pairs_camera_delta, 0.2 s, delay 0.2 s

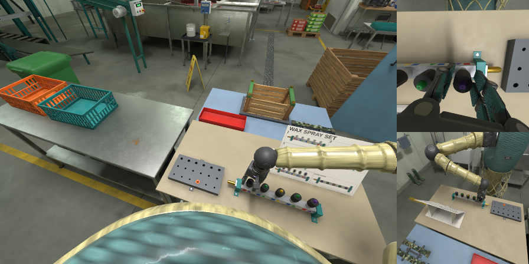R 262 256 754, 0 67 74, -80 -44 40, 43. Base. Camera 801, 0 -67 -74

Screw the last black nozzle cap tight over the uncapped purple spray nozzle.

position x=+0 y=+0 z=+0 rotation rx=+0.1 ry=-32.3 rz=-35.7 | base forward=+0 left=+0 turn_left=+0.0
